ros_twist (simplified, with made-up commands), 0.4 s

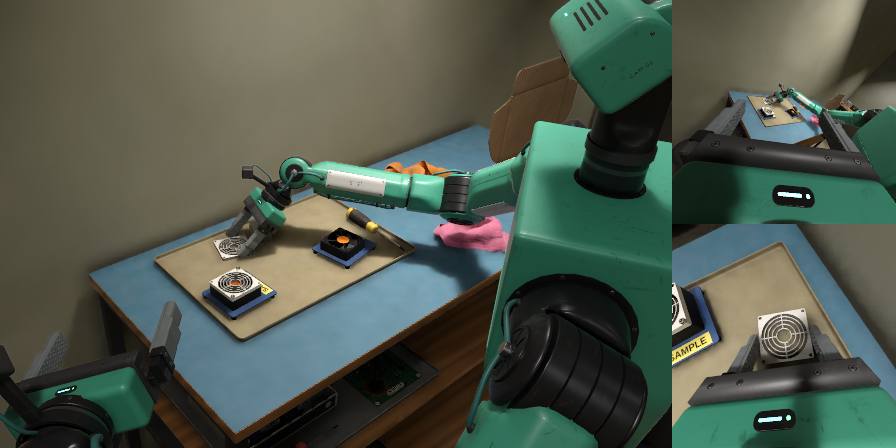R 721 -358 21, 49 47 -73, 69 -72 0, 74. L 499 350 415, 35 -93 -7, -88 -35 33, 110. Base. Camera 163 742 853, 24 -81 -53, -95 -32 5

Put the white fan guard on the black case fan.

right_twist: {linear: {x: 0.000, y: -0.001, z: 0.003}, angular: {x: 0.00, y: 0.00, z: 0.00}}
right_gripper: {position: 0.068}
left_twist: {linear: {x: 0.000, y: 0.000, z: 0.000}, angular: {x: 0.00, y: 0.00, z: 0.00}}
left_gripper: {position: 0.110}
cmd_vel: {linear: {x: 0.000, y: 0.000}, angular: {z: 0.000}}
